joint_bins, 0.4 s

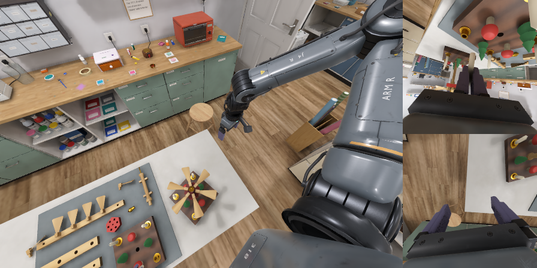R joints -31 128 9 126 -50 11 143, 370 -385 297, 0 0 -100, 0 100 0, 94. L joints -11 95 -56 130 3 9 34, 239 257 167, 30 -70 -65, 92 39 1, 11. Torso joints 587. Base. Camera 208 -47 864, 37 -35 -86, -69 -72 0

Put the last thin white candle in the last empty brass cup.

128 128 128 128 128 128 128 255 132 97 135 114 89 127 103 0 128 128 128 128
